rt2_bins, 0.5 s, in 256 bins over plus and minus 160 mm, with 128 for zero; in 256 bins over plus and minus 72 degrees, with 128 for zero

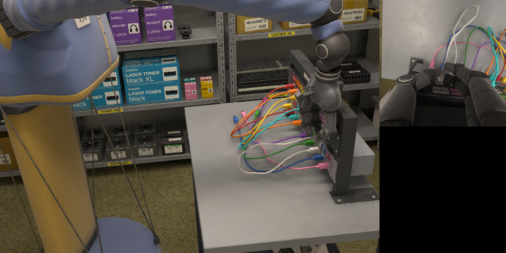R 907 -238 167, -7 15 -99, -52 84 17, 5, tips 0 -15 176, 15 11 177, -15 14 179. Base. Camera 882 -1335 802, -26 83 -49, 96 25 -7

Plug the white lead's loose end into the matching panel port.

0 131 129 127 128 127 128 255 128 130 127 128 126 127 128 125 127 128 128 128
